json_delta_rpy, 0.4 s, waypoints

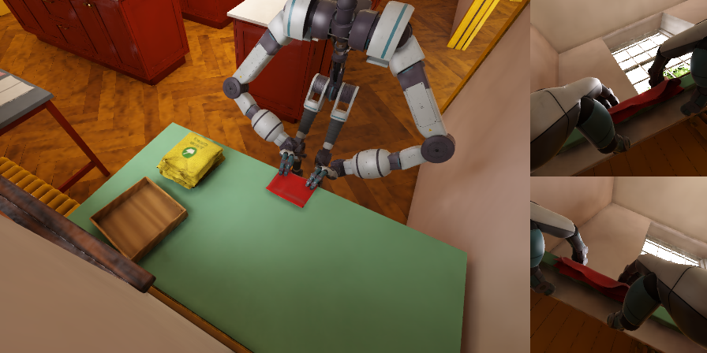R 550 10 -25, 94 24 -25, 25 6 97, 64, tips 21 16 153, 30 100 155, 6 100 155. L 551 149 -27, 94 -23 -25, -24 6 -97, 65, tips 22 -16 153, 30 -101 155, 5 -101 154. Base. Camera 1228 254 974, -51 -26 -82, -49 87 2

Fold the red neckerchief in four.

{"right": {"position": {"x": -2.9, "y": 0.3, "z": -1.2}, "thumb": {"thumb_x": 0.2, "thumb_y": -0.4, "thumb_z": 0.0}, "index": {"index_x": -0.1, "index_y": 0.4, "index_z": 0.0}, "middle": {"middle_x": 0.2, "middle_y": -0.1, "middle_z": 0.0}}, "left": {"position": {"x": -3.7, "y": 0.0, "z": -1.3}, "rotation": {"roll": 0.1, "pitch": 0.2, "yaw": 0.0}, "grip": 0.52, "thumb": {"thumb_x": -0.3, "thumb_y": 0.3, "thumb_z": 0.0}, "index": {"index_x": -1.0, "index_y": 3.0, "index_z": -1.0}, "middle": {"middle_x": 1.0, "middle_y": 4.0, "middle_z": 0.0}}, "base": {"forward": 0.1, "left": -0.2, "turn_left": 0.0}}
